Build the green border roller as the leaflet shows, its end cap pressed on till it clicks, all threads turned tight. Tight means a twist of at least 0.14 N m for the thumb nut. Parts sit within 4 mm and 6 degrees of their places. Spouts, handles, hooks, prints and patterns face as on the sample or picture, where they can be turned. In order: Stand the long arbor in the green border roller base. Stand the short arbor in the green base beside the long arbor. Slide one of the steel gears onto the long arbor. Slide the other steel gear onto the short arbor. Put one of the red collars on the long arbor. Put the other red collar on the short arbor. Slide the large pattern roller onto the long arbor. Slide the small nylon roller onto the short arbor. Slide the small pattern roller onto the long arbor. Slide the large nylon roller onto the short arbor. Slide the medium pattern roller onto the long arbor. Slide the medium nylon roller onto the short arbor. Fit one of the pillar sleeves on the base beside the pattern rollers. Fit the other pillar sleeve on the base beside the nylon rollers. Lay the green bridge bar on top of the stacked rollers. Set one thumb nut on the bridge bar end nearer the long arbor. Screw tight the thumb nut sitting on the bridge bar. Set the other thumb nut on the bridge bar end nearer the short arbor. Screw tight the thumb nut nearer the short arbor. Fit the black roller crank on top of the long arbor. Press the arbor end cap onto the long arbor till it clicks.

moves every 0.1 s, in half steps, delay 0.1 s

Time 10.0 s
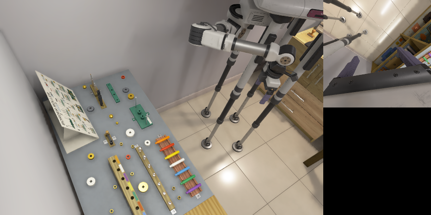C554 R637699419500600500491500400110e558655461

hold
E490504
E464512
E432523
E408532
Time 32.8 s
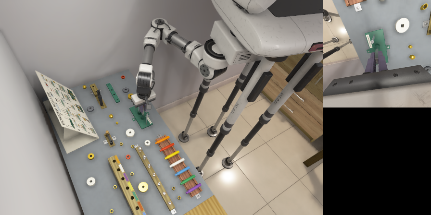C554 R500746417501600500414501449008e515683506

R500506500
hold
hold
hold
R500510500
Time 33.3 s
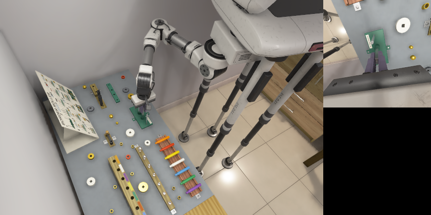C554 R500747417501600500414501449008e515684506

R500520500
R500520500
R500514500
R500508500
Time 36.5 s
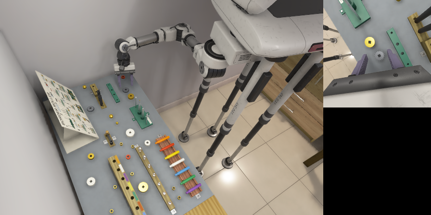C554 R473754464509593464403501478056e549699525

R499510502
R500506500
hold
hold
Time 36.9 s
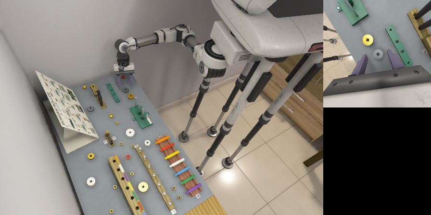C554 R472756465508592463402500478056e549701525

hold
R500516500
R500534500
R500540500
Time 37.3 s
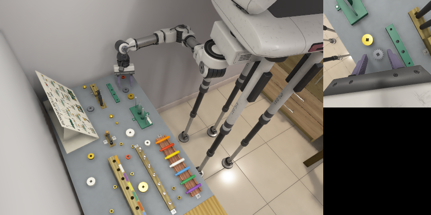C554 R472758465508592463402500478056e549701525

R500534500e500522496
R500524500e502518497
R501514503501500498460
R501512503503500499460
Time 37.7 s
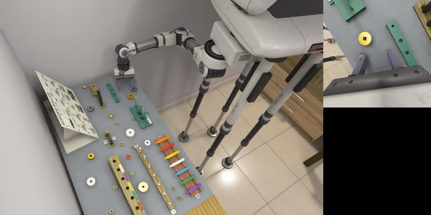C554 R472764465509592463402500478056e550705524

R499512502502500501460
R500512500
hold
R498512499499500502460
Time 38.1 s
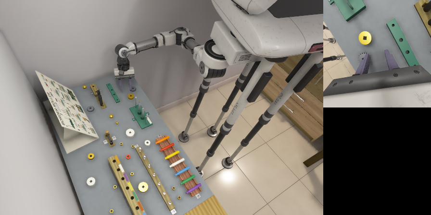C554 R472764465510593464402502478036e549705524

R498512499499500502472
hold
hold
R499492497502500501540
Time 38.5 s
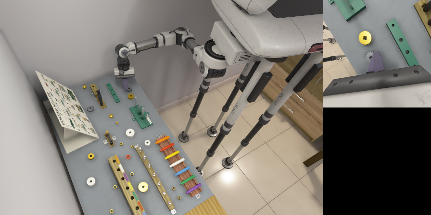C554 R472764466509592463402501478000e549705524

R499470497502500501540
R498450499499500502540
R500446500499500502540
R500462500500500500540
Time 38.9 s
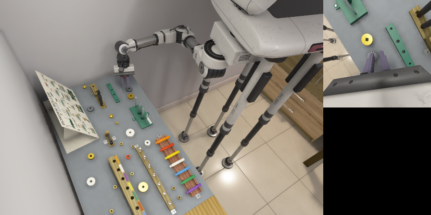C554 R472757465508593463402500478023e549702525

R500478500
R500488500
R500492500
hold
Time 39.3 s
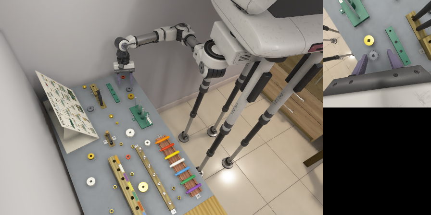C554 R472752465509593464402500478056e549699525

hold
hold
R513504506
R524508510
R523512509
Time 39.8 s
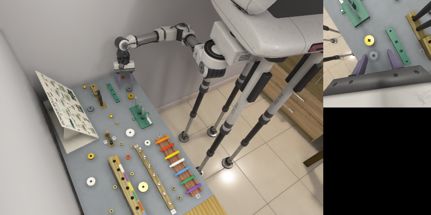C554 R473752466509593463402501478056e550699526

R516514505
R510514503
R504510500
R500506500
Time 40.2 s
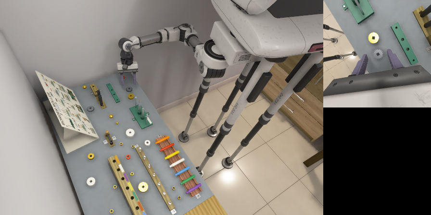C554 R477755467509593463402500478056e554701527

hold
R500502500
hold
hold
hold
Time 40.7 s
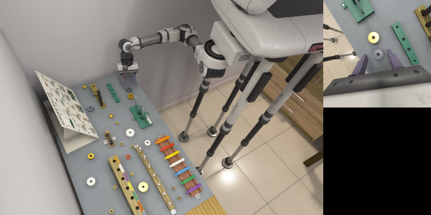C554 R477756467509593463402500478056e554701527

R500516500
R501534503
R501540503
R499534502
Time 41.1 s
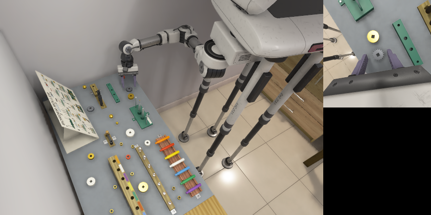C554 R477761467509593463402501478056e555703526

R500524500
R500516500500500500460
R500508500500500500460
R500504500500500500460
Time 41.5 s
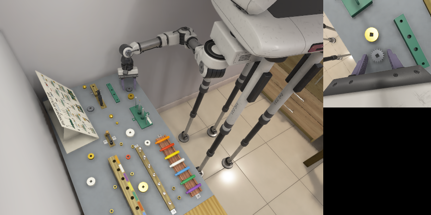C554 R477765467509593463402501478056e555705526

hold
hold
R500500500500500500460
R500500500500500500490
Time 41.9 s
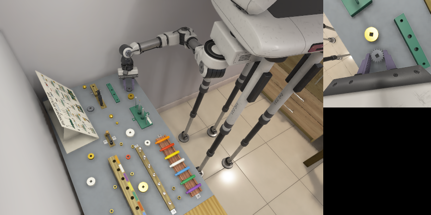C554 R477766467509593463402501478036e555705526

R500500500500500500490
R500500500500500500490
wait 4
R501480498
R503458495
R509436482e501480505
R515424464500502500500
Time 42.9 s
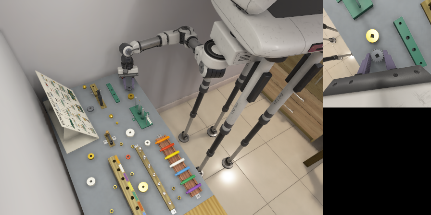C554 R477761467509593463402500478035e555703526

R523428443
R530438427
R533446419
R534450417498502499500
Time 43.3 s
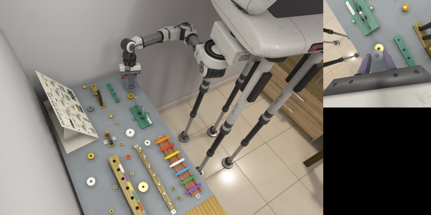C554 R482746456508593464402500479035e553698527

R534452417
R534452417
R534452420
R530456427
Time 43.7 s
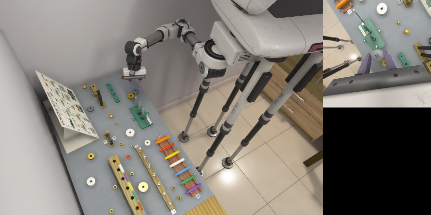C554 R490735438508593464402501480035e546692525

R523472443
R516490463500502500500
R509502482
R501508494
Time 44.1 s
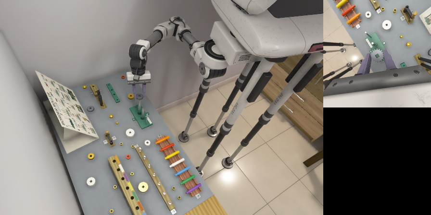C554 R495729425508593464402501481035e538688522

R500510500
hold
R500502500
hold
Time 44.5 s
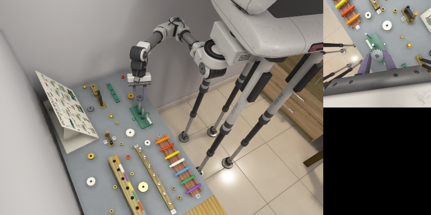C554 R495731424508593463402501481035e538689522

hold
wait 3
R501500503
hold
hold
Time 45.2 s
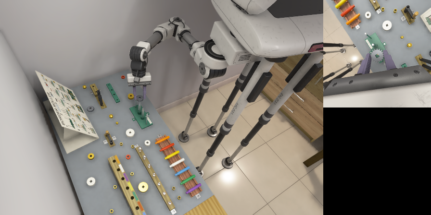C554 R495731425508593464402501481035e538689522

hold
R500508500
R500518500
R500526500
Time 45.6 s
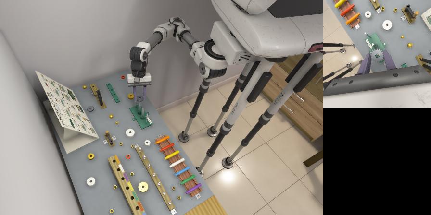C554 R495732425508593464402501481035e538689522

R500530500
R500524500
R500516500
R500510500
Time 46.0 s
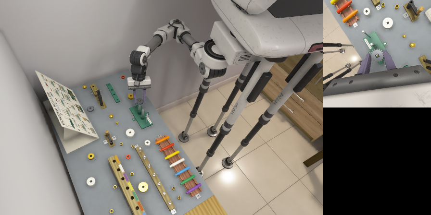C554 R495738425508593463402501481035e539692522

R500506500
hold
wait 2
R500500500
R500502500
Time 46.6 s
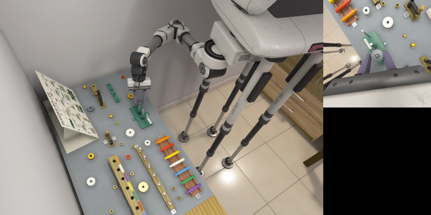C554 R495739424508593463402501481035e539693522

R500506500
R500508500
R498510499
R500510500
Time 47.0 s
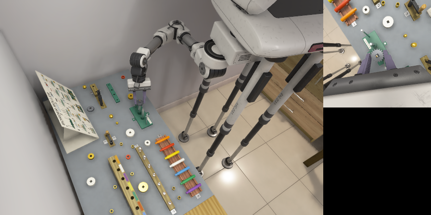C554 R495740424508593463402501481035e539694522

R500510500
hold
hold
R500504500
R500498500
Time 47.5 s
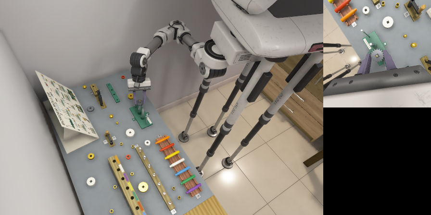C554 R495740424508593463402500481035e539694522

R501496498
hold
R500500500
R500506500
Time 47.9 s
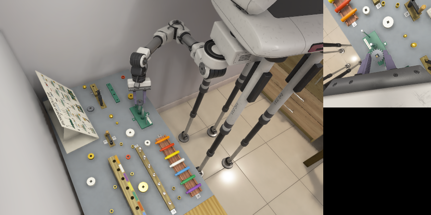C554 R496740424508593464402501481035e539693522

R500508500
R500506500
hold
hold
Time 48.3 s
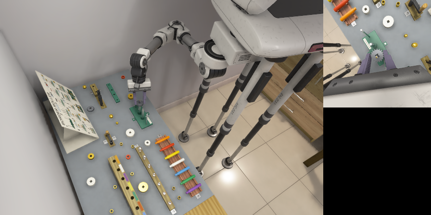C554 R496741424508593463402501481035e539694522

hold
R500510500
R500522500
R500536500
R502548501e508532498
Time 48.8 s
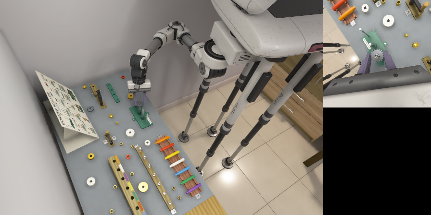C554 R495744424508593463402501481035e539695522

R502554501
R500554500
R500540500
R499522502
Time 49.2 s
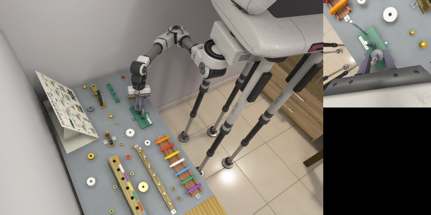C554 R496755424508593463402501481035e541702522

hold
R502502501
hold
hold
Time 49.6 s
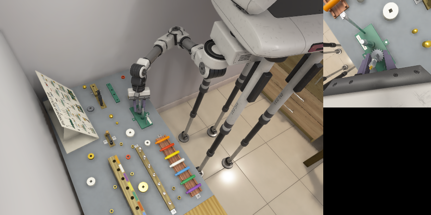C554 R495758424507593463402500481035e541703521

R502500501500500500510
R502500501500500500505
hold
hold
hold
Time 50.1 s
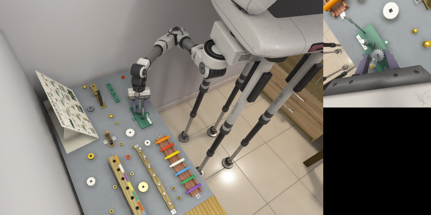C554 R496758424507593463402500481045e542703522

hold
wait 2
R498478499
R498452499
R501424498
